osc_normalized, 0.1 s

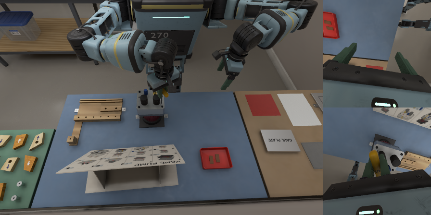R 481 -58 1096, 1 -1 -100, 48 -88 1, 15. L 401 216 1096, -1 -8 -100, -99 11 0, 104. Base. Camera 880 -94 1643, -52 5 -85, 6 100 2

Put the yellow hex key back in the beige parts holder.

[0.012, 0.013, -0.033, 0.000, -0.002, -0.023, 1.00, 0.000, 0.000, 0.000, 0.000, 0.000, 0.000, -0.89, 0.000, 0.000, 0.000]
